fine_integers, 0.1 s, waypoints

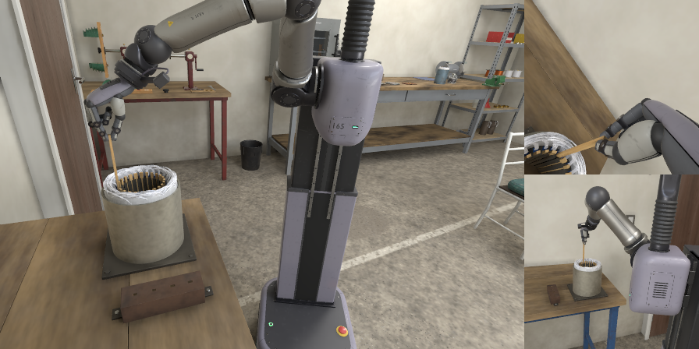R 370 -525 291, 2 -5 -100, 53 -85 6, 0, tips 12 31 104, 14 43 105, 6 37 59, -9 32 51. Base. Camera 925 -188 498, -90 -4 -43, -7 100 6
36992,-52467,29069,29688,8452,133,0,1233,3105,10444,1394,4332,10528,553,3677,5934,-857,3246,5141,0,0,0

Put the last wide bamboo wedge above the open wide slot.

36964,-52412,26064,29635,8556,130,0,1328,3688,10300,1502,3750,10379,551,3676,5923,-815,3404,5226,10,-5,2
